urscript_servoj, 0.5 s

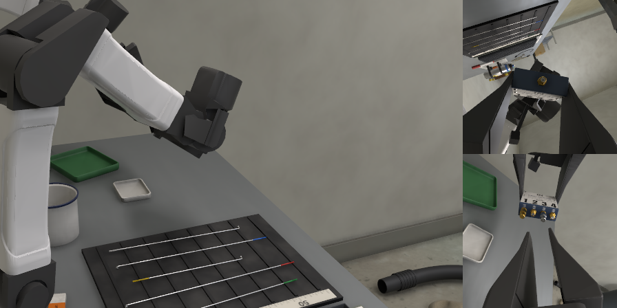R joints 24 8 123 -12 34 100, 362 14 187, 12 95 -27, 59 15 79, 20. L joints 15 -18 129 19 44 -66, 369 118 162, 33 -83 -45, 85 6 52, 54. Camera 40 -922 536, 41 82 -40, 90 -43 5
servoj([0.4175, 0.1398, 2.1409, -0.2045, 0.5996, 1.7512]) # right
rq_move(186) # right
servoj([0.2676, -0.3200, 2.2567, 0.3282, 0.7694, -1.1537]) # left
rq_move(70) # left

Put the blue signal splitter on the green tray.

servoj([0.2986, 0.0274, 2.1205, 0.0249, 0.4955, 1.2588]) # right
rq_move(84) # right
servoj([0.1042, -0.3994, 2.3034, 0.5809, 0.7336, -1.2219]) # left
rq_move(104) # left
